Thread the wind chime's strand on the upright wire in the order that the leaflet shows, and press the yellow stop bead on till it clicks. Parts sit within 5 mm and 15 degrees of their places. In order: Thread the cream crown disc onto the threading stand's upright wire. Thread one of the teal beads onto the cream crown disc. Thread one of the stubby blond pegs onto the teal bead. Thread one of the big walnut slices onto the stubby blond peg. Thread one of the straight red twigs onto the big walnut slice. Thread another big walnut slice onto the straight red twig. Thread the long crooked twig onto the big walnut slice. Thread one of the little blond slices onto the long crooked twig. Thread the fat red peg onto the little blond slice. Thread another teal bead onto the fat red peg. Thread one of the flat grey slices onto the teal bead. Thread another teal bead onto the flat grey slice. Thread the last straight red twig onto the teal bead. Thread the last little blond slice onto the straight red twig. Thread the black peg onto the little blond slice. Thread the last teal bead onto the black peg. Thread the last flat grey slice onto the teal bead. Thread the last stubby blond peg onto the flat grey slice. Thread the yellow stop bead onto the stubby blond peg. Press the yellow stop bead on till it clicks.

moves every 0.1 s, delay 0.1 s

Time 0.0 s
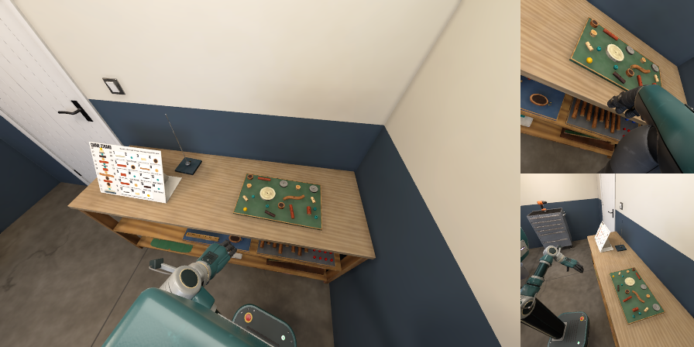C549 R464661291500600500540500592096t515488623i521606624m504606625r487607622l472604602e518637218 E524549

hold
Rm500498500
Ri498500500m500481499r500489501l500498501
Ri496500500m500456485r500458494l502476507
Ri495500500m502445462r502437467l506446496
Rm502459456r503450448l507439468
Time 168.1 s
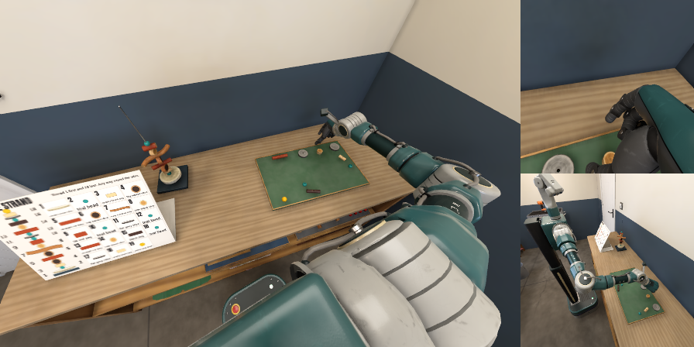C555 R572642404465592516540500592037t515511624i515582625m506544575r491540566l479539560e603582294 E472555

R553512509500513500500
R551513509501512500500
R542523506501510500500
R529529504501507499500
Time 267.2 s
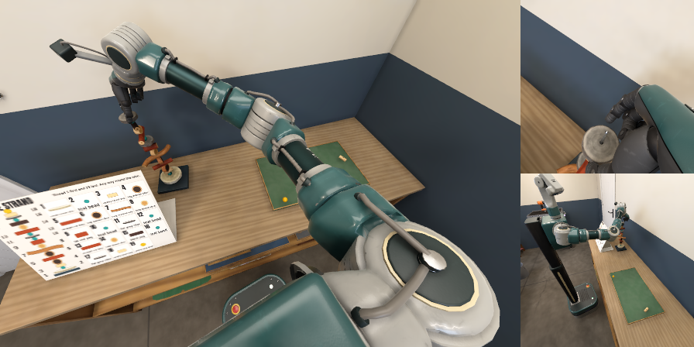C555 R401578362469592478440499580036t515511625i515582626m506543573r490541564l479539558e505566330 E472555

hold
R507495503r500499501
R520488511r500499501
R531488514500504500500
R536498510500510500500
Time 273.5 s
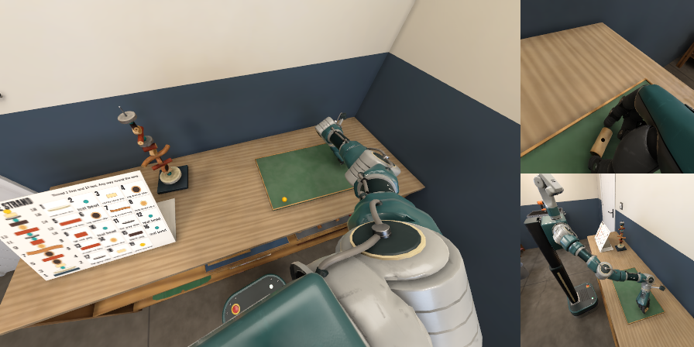C555 R602665391524593528573502432025t515519624i515575625m506543575r490540566l478539560e573594316 E472555

R500504497
R500499498
hold
hold
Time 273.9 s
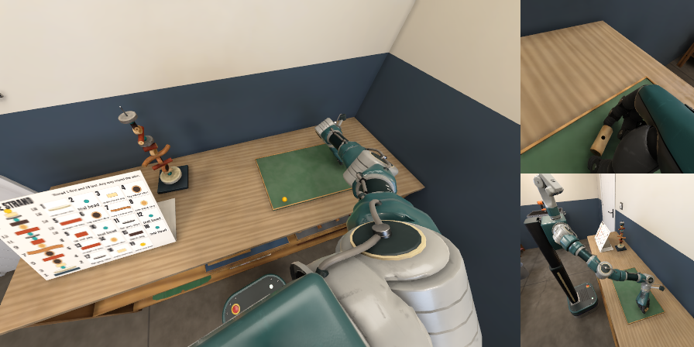C555 R602666391524593528573502432025t516519624i515575625m506543575r490540566l478539560e573595316 E472555

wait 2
Rt499499500
Rt500503500i500498500
Rt500505500i500496500
hold
Rt500505500i500496500
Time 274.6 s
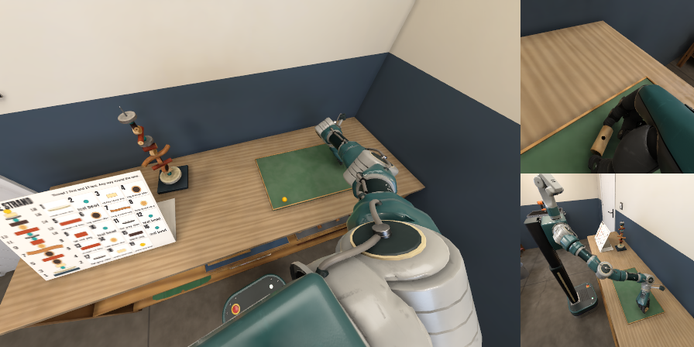C555 R602666391524593528573502432022t515521624i515572625m506543575r490540566l478539560e573595316 E472555

Rt500505500i500496500
R501499497t499500500i500501500
Rt500505499i500497499m500500498r500500499l501500499
Rm500500497r500500497l501500497
R499499498t500506499i500496500m500500497
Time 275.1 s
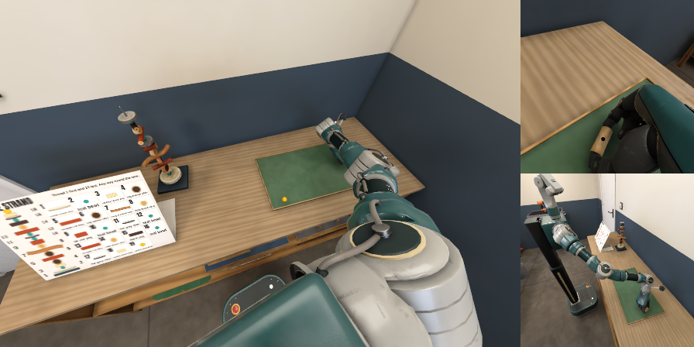C555 R602665391524593528573502432020t515522625i515570625m507544574r490540566l479539559e573595316 E472555

Rm500500497r500500497l500500497
Rm500500497r500501498
Ri500496499r500501498l500501498
Rm500500498
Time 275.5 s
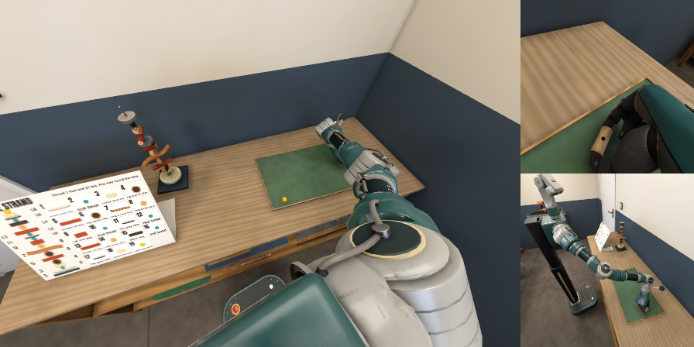C555 R602665391524593528573502432019t515523624i515570626m507544570r490540562l479539556e573595316 E472555

R499495498
R498480498
R496465498500499500500
R487463496500494500500
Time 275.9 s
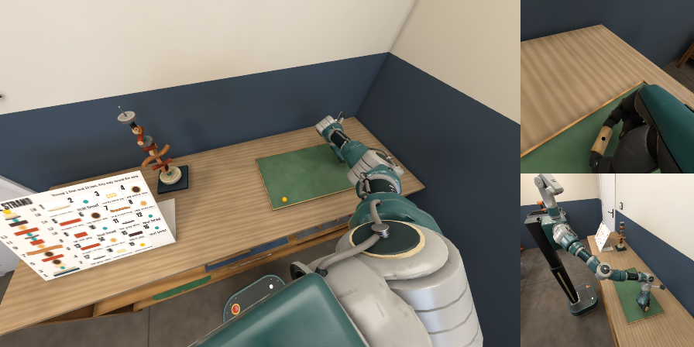C555 R602661391524593528573501432019t515523624i515570625m507544568r490541561l479540555e575594315 E472555

R476470494500489500500
R465474493500484500500
R457475492500482500500
R453476491500480500500
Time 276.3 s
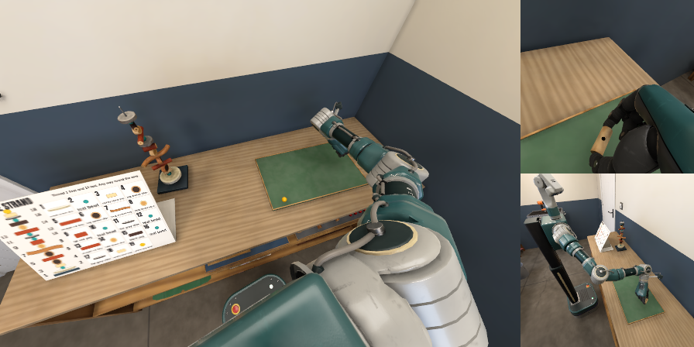C555 R591648389520593532584501445019t515523624i515570625m507544568r490541561l479540555e584590311 E472555

R452476492500480500500e510491496
R453476492500479500500
R453476492500479500500
R453477492500480500500
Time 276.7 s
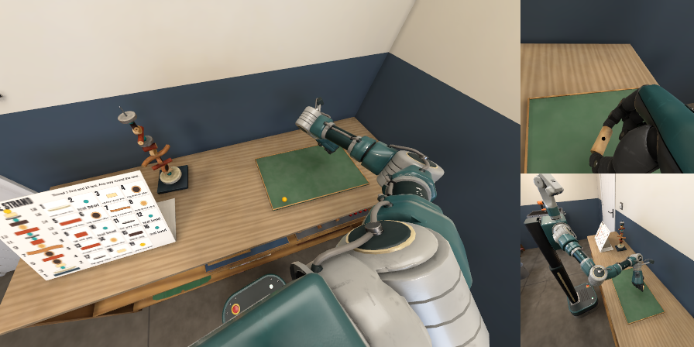C555 R572638386510592537596501472019t515523624i515570625m507544568r490541561l479540555e589587309 E472555

R453476492500480500500
R453476492500480500500
R453476492500479500500
R453476492500479500500e494496508
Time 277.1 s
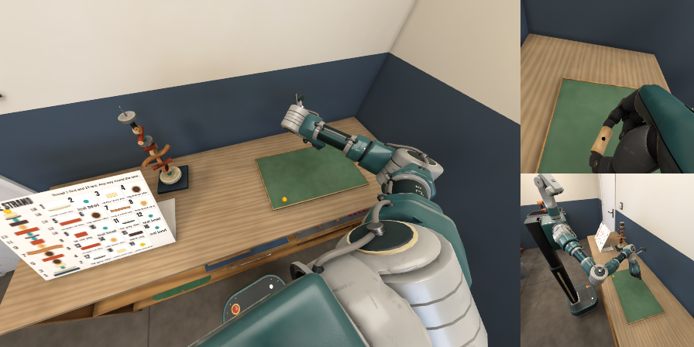C555 R553629383500592539600500500019t515523624i515570625m507544568r490541561l479540555e588586310 E472555

R453476493500480500500e492496509
R454476493500480500500
R453476493500480500500
R453476492500480500500
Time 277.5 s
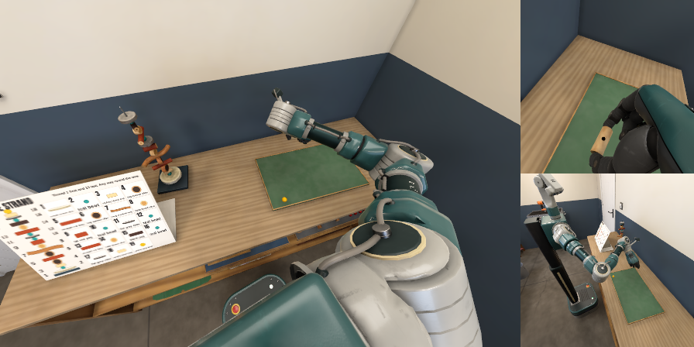C555 R533619381489592537596500528019t515523624i515570625m507544568r490541561l479540555e585585313 E472555

R453476492500480501500
R453476493500479501500
R453476493500479500500e483496513
R453476493501479500500
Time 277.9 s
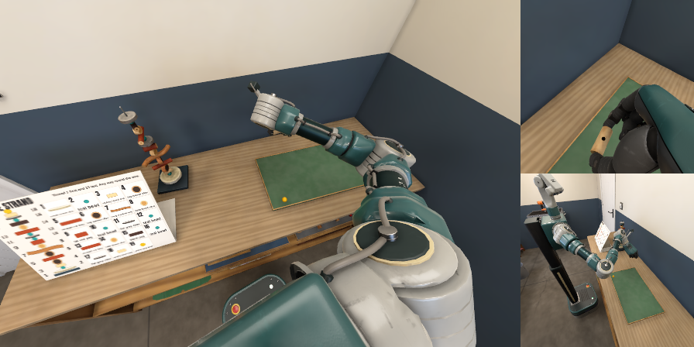C555 R514610378479592532584500555019t515523624i515570625m507544568r490541561l479540555e578586318 E472555

R453475492501480500500
R453476492500480500500
R453476493500480500500t499504499i501495499
R453476493500479500500e477493513
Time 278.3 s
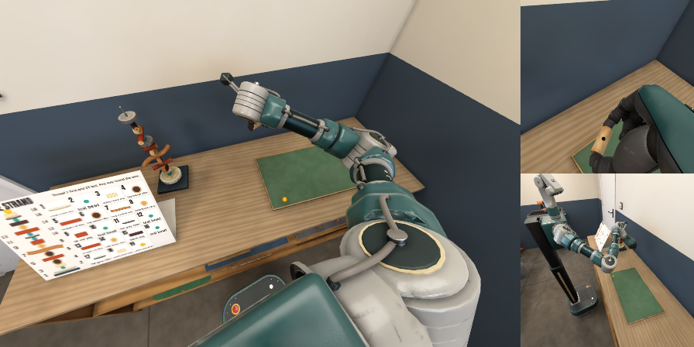C555 R495600375472592526565499576019t515523624i515570625m507544568r490541561l479540555e569585324 E472555

R453476493500479500500e476491513
R453475493500480501500e475491512
R452475493500480501500e473491511
R452475493501480500500
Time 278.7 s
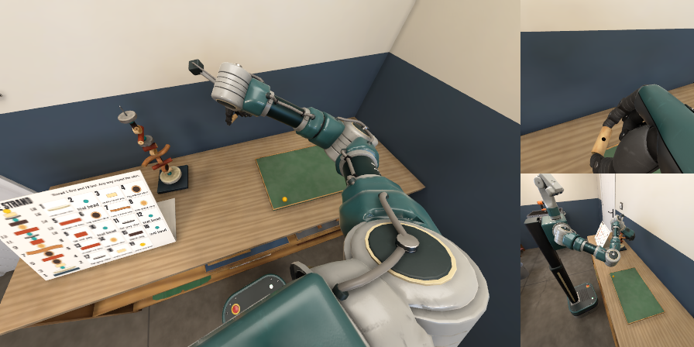C555 R475590372465592517541499591019t514522624i515570625m507544568r490541561l479540555e558581329 E472555

R452476492501479500500
R453476492500479500500
R453476493500480501500
R453476493500480501500
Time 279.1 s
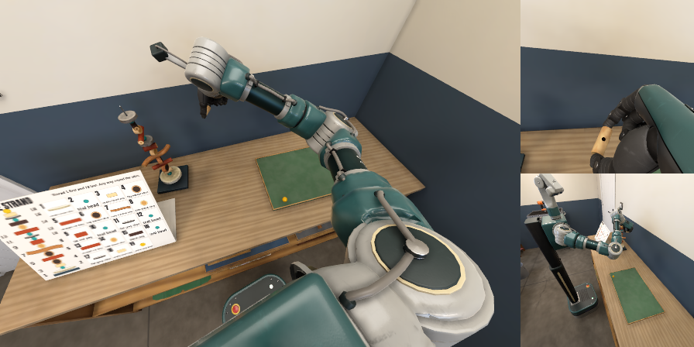C555 R456580369463593506512498599019t514522624i515570625m507544568r490541561l479540555e545577333 E472555

R452476493501480500500t501505500e469483505
R452475493501480500500
R452475493501480501500
R454477493500480501500
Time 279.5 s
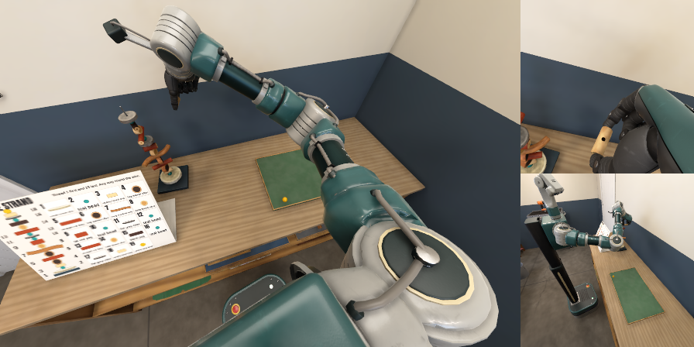C555 R437571367463593496484498599019t514522625i515570625m507544568r490541561l479540555e532570335 E472555

R456479493500480500500
R458483493500481500500
R458489494501482501500
R454499493501483501500
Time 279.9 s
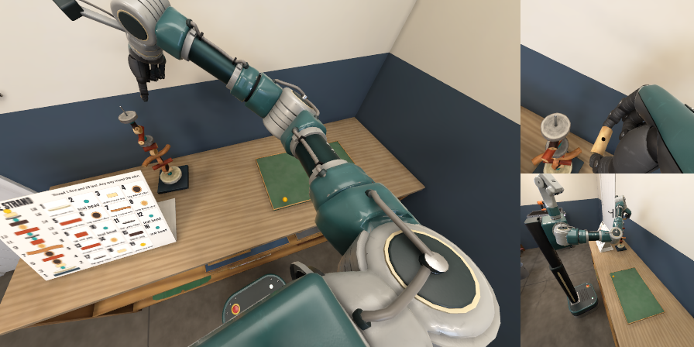C555 R419563364466593485457498590019t514522625i515570625m507544568r490541561l479540555e518564334 E472555

R452506493500483501500
R460512493500488500500
R474513495500494500500
R489510497501498500500
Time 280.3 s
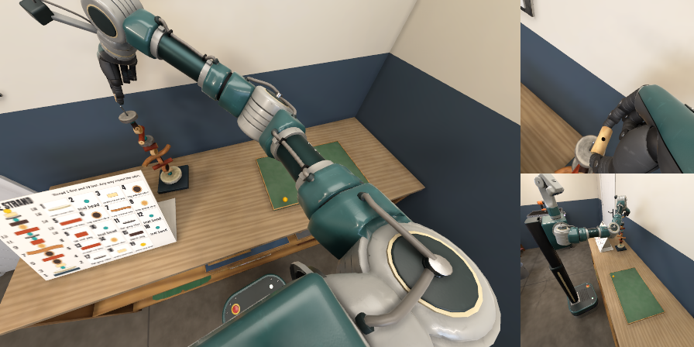C555 R402565361469593479439498580019t514522625i515570625m507544568r490541561l479540555e504560330 E472555

hold
hold
Rt502505499i500496499
hold
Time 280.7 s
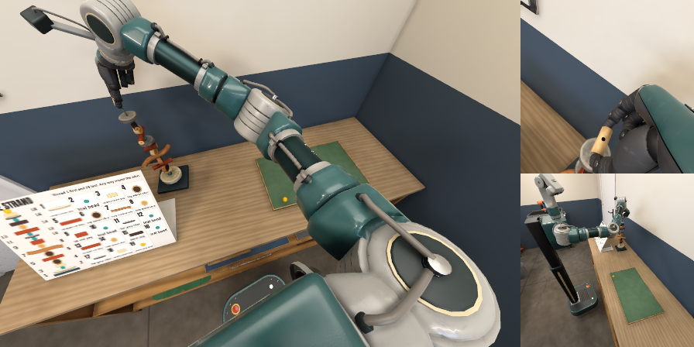C555 R400567361469593479439498579019t514522625i515570625m507544568r490541561l479540555e501561329 E472555

R499502499499500501500
R499504500
R500505500
R500505499
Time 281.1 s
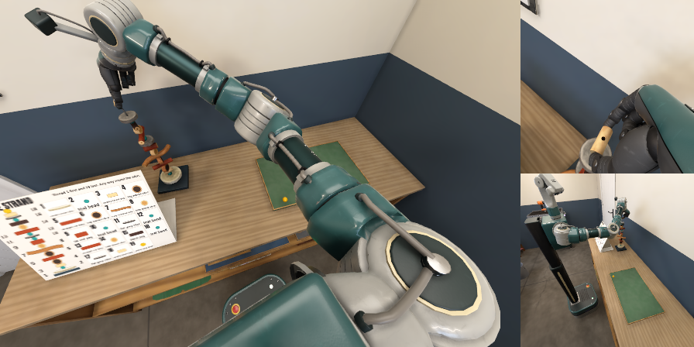C555 R400568362468592478439498579019t516523625i515570625m507544568r490541561l479540555e502562329 E472555

R500506498
R499506498
R499506498t499504499
R499497498
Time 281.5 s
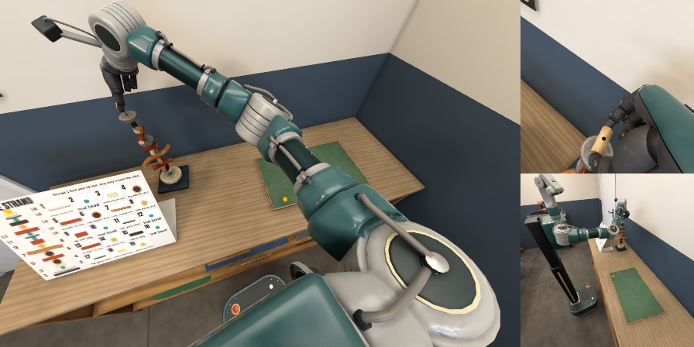C555 R400571362468592478439498579019t516522625i515570625m507544568r490541561l479540555e502564329 E472555

hold
R500495499
hold
hold
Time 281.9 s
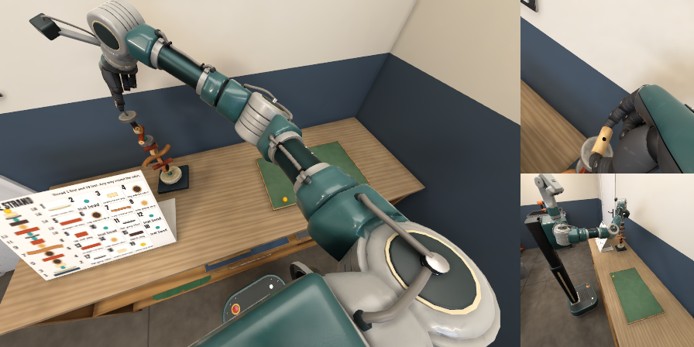C555 R400570362469592478439498579020t515522624i515570625m507544568r490541561l479540555e502563329 E472555

hold
R500501498501500500500
R499503497504500499500
R499505497505500499500
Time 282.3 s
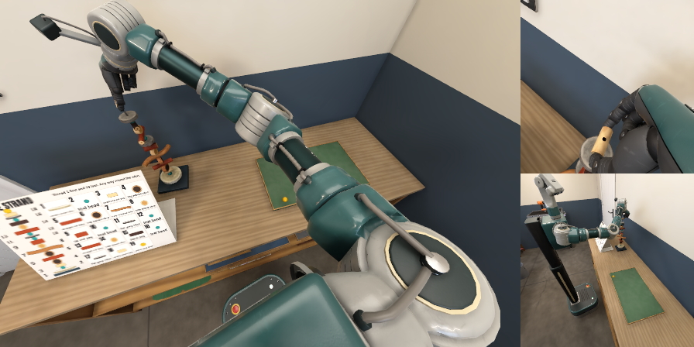C555 R400570362468592479439497579020t515522624i515570625m507544568r490541561l479540555e502563329 E472555

R499505497504500500500
R500506498503500500500
R500506497503500500500
R499505497
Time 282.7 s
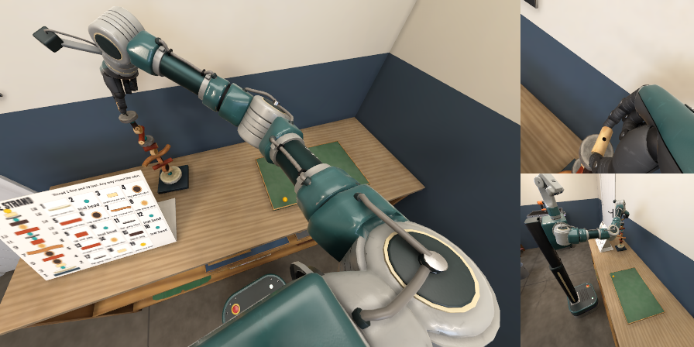C555 R400572362469594484439493579020t515522624i515570625m507544568r490541561l479540555e503565329 E472555

R499502498501500500500
hold
hold
R500504498
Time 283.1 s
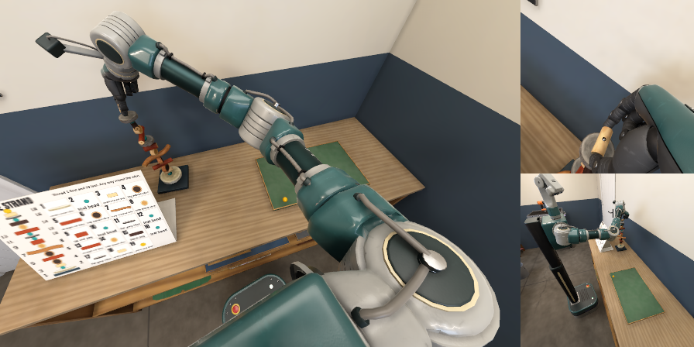C555 R400573362469594485439492579020t515522624i515570625m507544568r490541561l479540555e503566329 E472555

R499508498t500504500i501497500
R499508499t500501500i500499500
R500504499t500499500i500501500
Rt500499500
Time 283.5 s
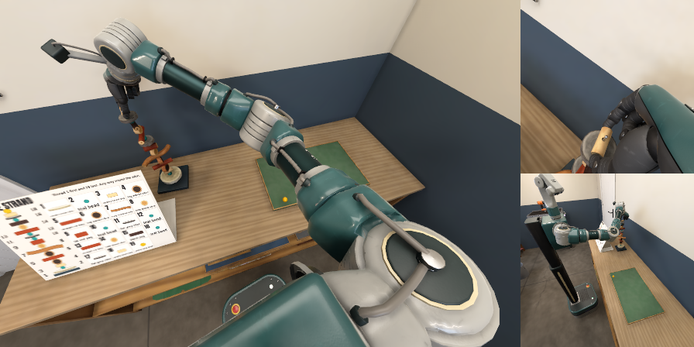C555 R400576362469594485439492579021t515521625i515570625m507544568r490541561l479540555e504567329 E472555

Rt500498500i500502500
Rt500498500i500503500
Rt500498500
R502498499i500502500m500500503r500500502l500500502
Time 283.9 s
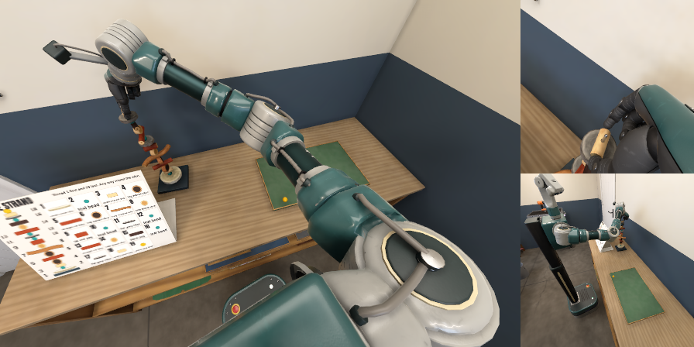C555 R400576362469594485439492579024t515519625i515573625m507544568r490541561l479540555e504568329 E472555

R513492503i500502500m500500504r500499503l500499503
R527488507m500500505r500499503l500498503
R539498503500496500500r500500502l500499503
R544515495500493500500t500504500i500498501r500500502
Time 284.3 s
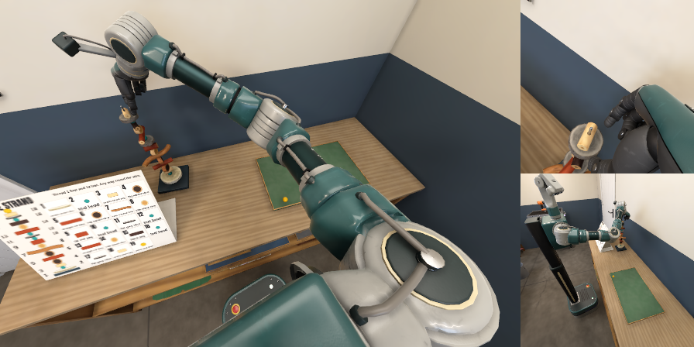C555 R408573364469594485439492579026t515518625i515575625m507543573r490540564l478539558e508568331 E472555

R546526490499491499500t500506500i500496501
R546529488499490499500i500495500e549523502
R546529487499490499500t500505500i500493500e550523498
R546530486499491499500t500504499i500494499e549522495
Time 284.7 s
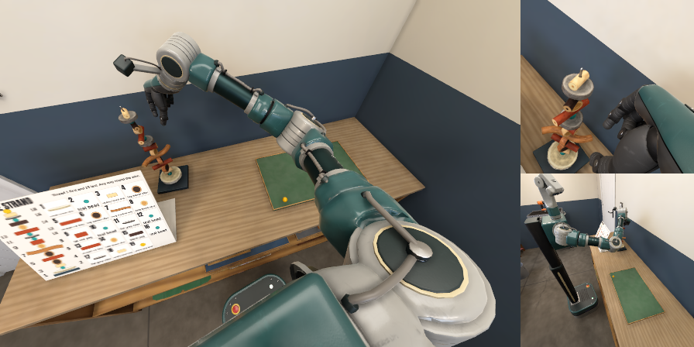C555 R426583360472594482429492570018t515524625i515571626m507543574r490540566l478539559e526577333 E472555

R546530486498491499500t500501500i500498500
R546530487498490499500t500502499i500497499
R546529488499490499500t500503499i500496499m500500498r500501498l501500498
R546529488499490500500t500501500i500499500m499500501r499500500l501500500
